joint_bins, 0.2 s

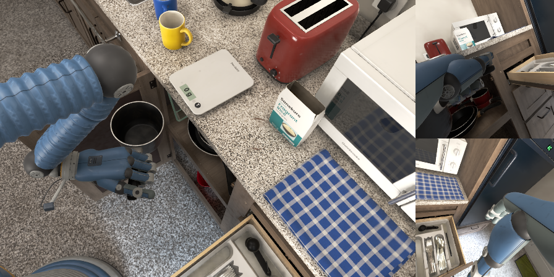R joints 137 5 65 104 94 64 -84, 590 112 700, 0 0 -100, 100 0 0, 154, tips 26 -17 196, 37 167 199, 7 168 200, -22 168 194. L joints 82 47 -10 129 -41 116 -5, 349 518 275, 58 2 -82, -78 -30 -55, 0, tips 105 -154 126, 40 -84 126, 9 -84 127, -21 -77 122. Torso joints 321. Camera 571 256 1237, -4 43 -90, 99 15 3

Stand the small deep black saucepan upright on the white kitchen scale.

128 128 128 128 128 128 128 255 128 128 128 128 128 128 128 128 128 128 128 128 153 138 94 140 91 124 118 1 128 128 128 128 128 128 128 128 128 128 128 128 128
